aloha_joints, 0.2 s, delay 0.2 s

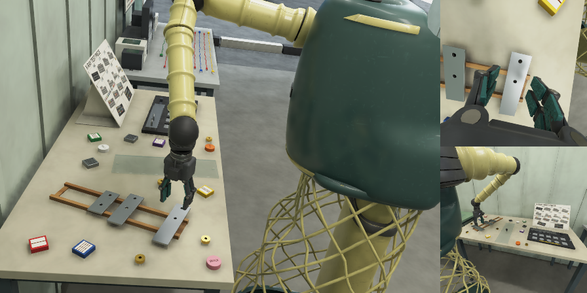R joints 100 -2 52 113 -96 -51 32, 471 178 84, 0 -1 -100, -99 15 0, 63. Torso joints 842. Base. Camera 232 1157 835, 12 -87 -48, -97 -20 13
[1.748, -0.029, 0.913, 1.976, -1.667, -0.898, 0.561, 0.56, 0.842, 0.000, 0.000, 0.000]

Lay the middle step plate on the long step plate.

[1.748, -0.059, 0.920, 1.964, -1.659, -0.899, 0.514, 0.56, 0.841, 0.000, 0.000, 0.000]
